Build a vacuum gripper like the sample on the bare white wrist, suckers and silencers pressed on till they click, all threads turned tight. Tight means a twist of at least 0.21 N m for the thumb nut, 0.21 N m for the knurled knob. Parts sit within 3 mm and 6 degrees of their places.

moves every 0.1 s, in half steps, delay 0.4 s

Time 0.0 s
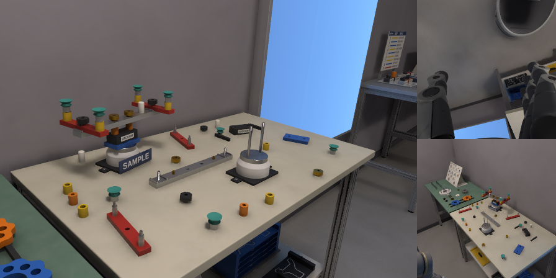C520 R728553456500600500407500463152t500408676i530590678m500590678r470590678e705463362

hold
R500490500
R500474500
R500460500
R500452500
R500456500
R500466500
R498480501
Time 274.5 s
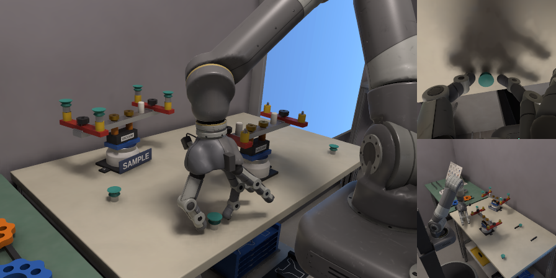C520 R510598405509599497583494556031t500471676i530625656m500526678r470625657e577468434

Rt500510495i500493506m500481491r500493506
R500496500t500512494i500492507m500479491r500493506
R497480499t500514495i500490508m500479492r500492506
R496460500i500492506r500492506
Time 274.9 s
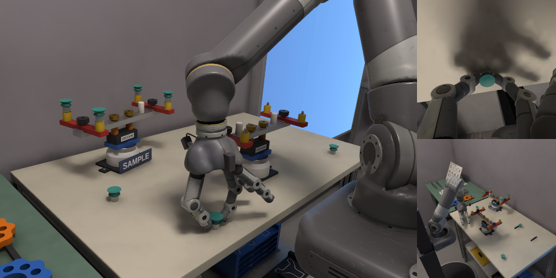C520 R510598405509599497583494556023t500476676i530625657m500522678r470624657e577468434

R495438503i500493505r500492506e535490484
R493422504i500495503r500492505e542490487
R492408503i500496502r500492505e543492486
R492398505i500496502r500492505e543494489
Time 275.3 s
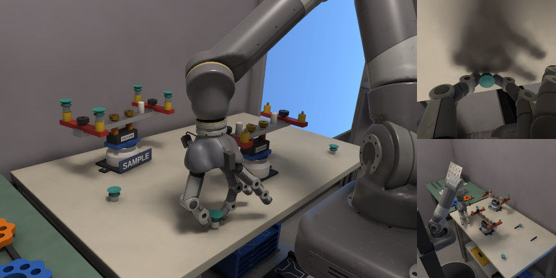C520 R510595405509600497583494556020t500477675i530615665m500521677r470616664e579467433

R496394512499498498500i500494503r500492505e540498496
R502398522i500493504r500492504e539502501
R513412539499498498500i500493504r500495502e542506506
R524426551501498497500t500512496i500494503r500497501e544510510
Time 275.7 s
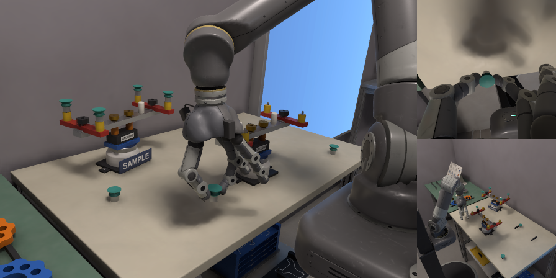C520 R508577406509600497583494556020t500478675i530607670m500521677r470606670e590465430

R536446567501498497500r500497501
R545466578
R550482585501498497500i500497501r500497501
R551492583
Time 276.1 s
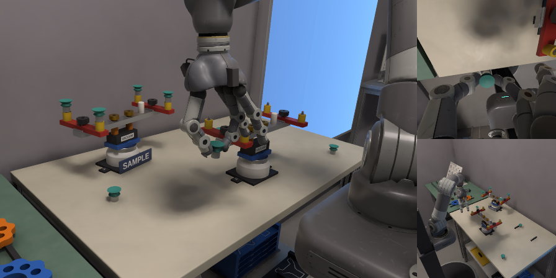C520 R510554414509600497582495557020t500478675i530599675m500521677r470598675e600467431

R545498573501498497500
R536502560
R521512536
R509522513
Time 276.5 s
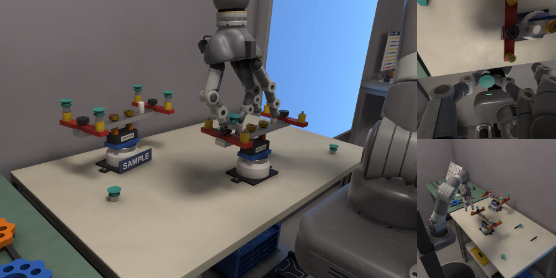C520 R521548432509600497581495558020t500477675i530595676m500521677r470595676e613471434

R502518503
hold
hold
hold
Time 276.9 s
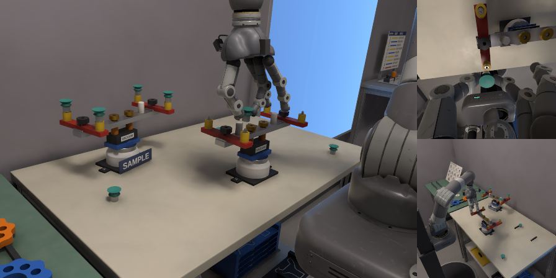C520 R526551440510599497581494559020t500477675i530595676m500521677r470594676e617473434

R500502500
R499506498497500499500
R499510498
R498512501
R500512500
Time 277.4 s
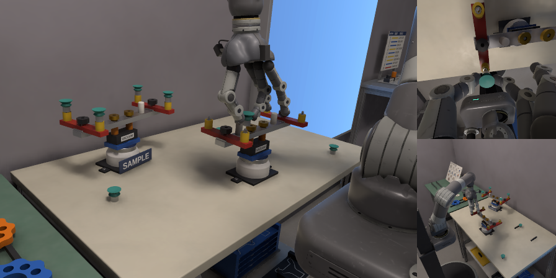C520 R526552440510599497581494559020t500477675i530595676m500521677r470594676e617473434

R500510500
R500510500
R500508500e498504508
Re500504507
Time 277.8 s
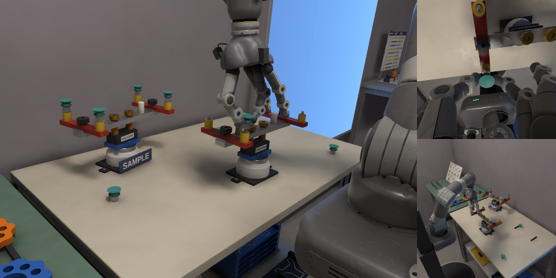C520 R526554440510599496581494559020t500477675i530595676m500521677r470594676e616473435

hold
hold
Rt500508497m500486495
Rt500502499m500497499
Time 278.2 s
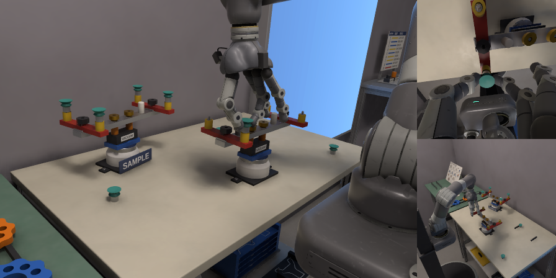C520 R526556440510599496581494559020t500477675i530595676m500521677r470594676e616474437

Rt500499500m500501500
Rt500498500m500502500
Rt500496500m500503500
R500498500503498501500t500494500i500504498m500505500r500504498
R500490500t500488500i500516492m500512500r500515492
R501480497500500500500i500517491m500510501r500517491
R499474498i500516490r500521487
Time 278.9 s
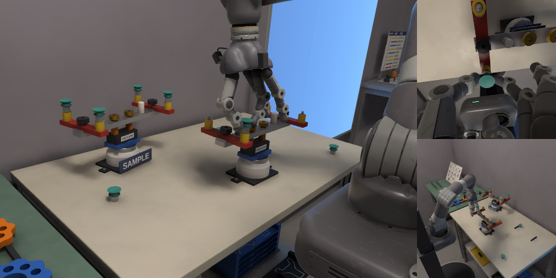C520 R526556440510599496581494559025t500475675i530595676m500524677r470594676e616474437

R493474497i500513490r500517488
R485480491i500513490
R478490484i500510492r500507494
R473496480499500498500r500504497
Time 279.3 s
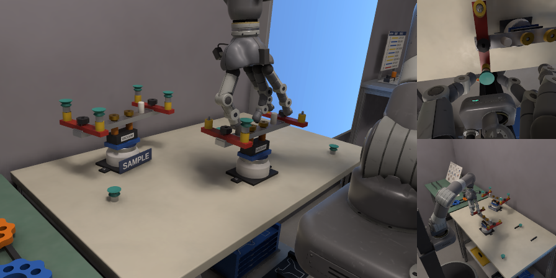C520 R526552440510599497580494559046t500464675i530611668m500534678r470611667e617473435

R473498480
R481504486i500503497
R495510496
R501512502
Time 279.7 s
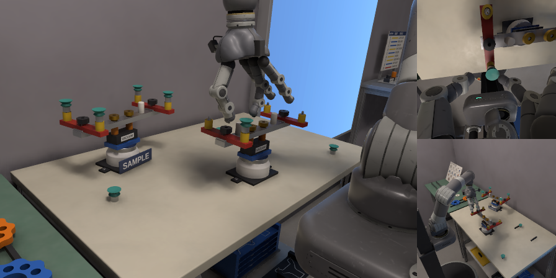C520 R521549436511599496580493559048t500463675i530622659m500534678r470624657e612471434

R501510502
R500512500
R500516500498500501500
R502518499
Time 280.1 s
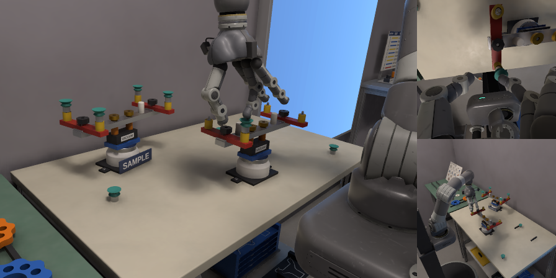C520 R519551435511599496580493559048t500463675i530622659m500534678r470625657e609470434

R502518499
hold
Rm500501503
Rm500501504
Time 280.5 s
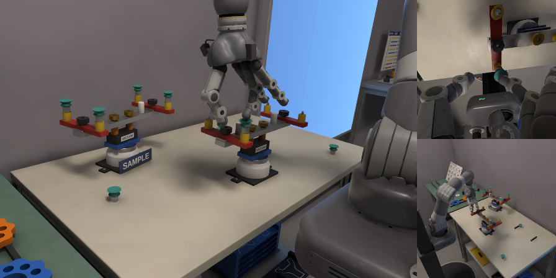C520 R519551435511599497580493559048t500463675i530622659m500534676r470625657e609470434

hold
R502514499
R500498500m500501504e510512512
R496480500497498502500
R484468501498494504500
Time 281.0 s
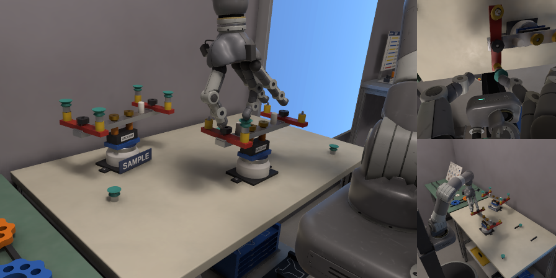C520 R519551435512599498580492559048t500463675i530622659m500534676r470625657e608469434

R470466498500490504500m500499499
R453486494502488503500m500499498
R441508493502486503500
R427528490502482503500e433498515
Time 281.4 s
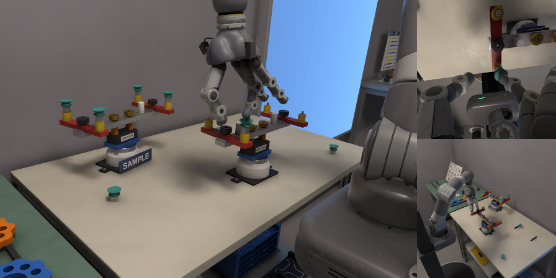C520 R517547435511599497579493561049t500463675i530622659m500536680r470625657e608470434

R417542489503480505500e424504523
R411552488504480507500e421512525
R411558488505478508500e421520529
R413560487505476508500e422528531
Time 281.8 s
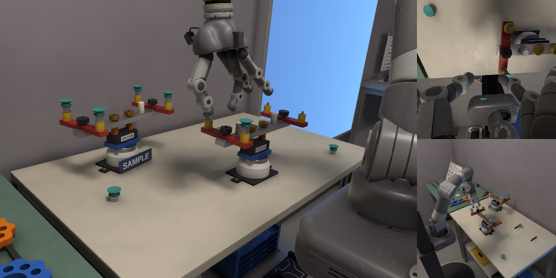C520 R505548434509600500572493570048t500463675i530622659m500534678r470625657e596468434

R413560487504478509500e421532529
R412560485504478509500e422536527
R410558486504478509500e421540525
R413558487504478509500e424544523
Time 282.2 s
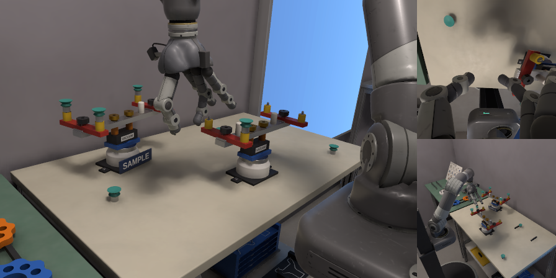C520 R488559432506600504561493579048t500463675i530622659m500534678r470625657e577472440

R419556488504478509500e430544517
R430550491503480508500
R442544492503484508500
R465538497502490506500
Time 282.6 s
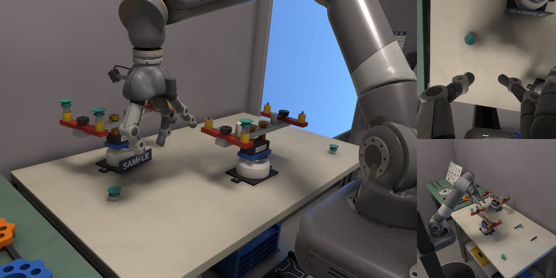C520 R468572429501600507547494588048t500463675i530622659m500534678r470625657e559481446

R487532501
R497518502
hold
hold
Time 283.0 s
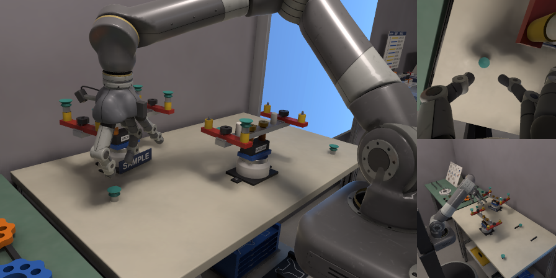C520 R453583427496600508534494594048t500463675i530622659m500534678r470625657e548488447

hold
R501516502
R499534503
R498544504e489524516
